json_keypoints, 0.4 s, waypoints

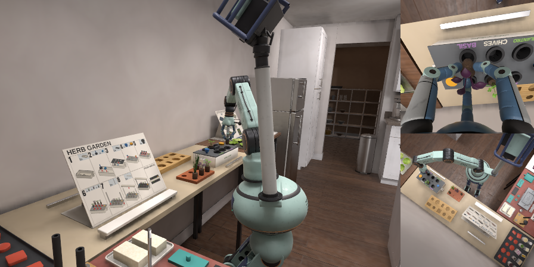R 205 -574 149, 1 0 -100, 79 62 1, 25, tips 0 -19 147, 18 11 146, -18 10 146. Base. Camera -86 1150 517, 27 -94 -19, -96 -28 3
{"arm": {"points": [204.4, -574.2, 268.8, 187.8, -588.2, 148.7, 222.9, -560.8, 149.0], "thumb": [0.0, -19.3, 146.6], "index": [18.2, 10.7, 146.3], "middle": [-17.7, 10.3, 146.2]}, "base": [0.0, 0.0, 0.000]}

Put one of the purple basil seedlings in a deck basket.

{"arm": {"points": [204.5, -573.4, 255.7, 193.7, -583.3, 135.6, 217.3, -565.0, 135.7], "thumb": [0.0, -14.5, 145.1], "index": [13.2, 7.5, 144.0], "middle": [-12.7, 8.1, 144.3]}, "base": [-0.2, -0.6, 0.001]}
